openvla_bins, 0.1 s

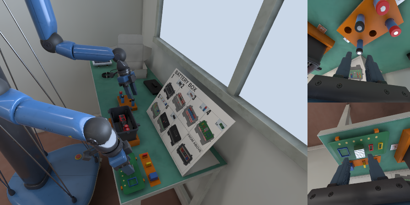R -95 230 606, 27 68 68, -37 -58 73, 44. L -119 -43 924, 26 87 41, 50 -49 72, 36. Base. Camera 621, 8 -80 -60

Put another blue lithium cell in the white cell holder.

128 128 128 128 128 128 118 128 132 131 128 128 128 72 128 128 128
